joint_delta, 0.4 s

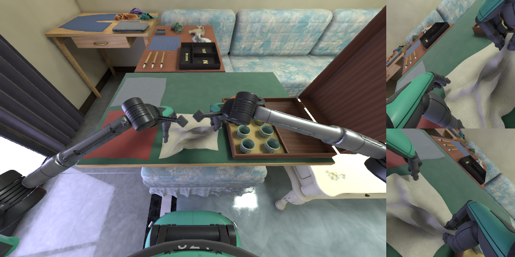R joints 69 48 -73 124 -146 78 -116, 486 -86 806, 0 -1 -100, 98 17 0, 0, tips 15 30 124, 21 45 124, 5 46 125, -13 47 122, -27 49 109. L joints 44 42 -49 125 26 -81 49, 481 93 796, 2 -1 -100, -98 19 -2, 96, tips 15 12 123, 21 -105 125, 4 -106 125, -12 -106 122, -28 -103 103. Torso joints 183. Base. Head 0 42. Camera 169 0 1218, 59 0 -81, 0 -100 0

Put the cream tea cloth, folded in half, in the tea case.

R500500500500500499500500t501512497i499495498m500497499r500500500l499500500 L500490495467502517486500t500500500i500498500m500500500r500501500l500499499 B500500500 E500500
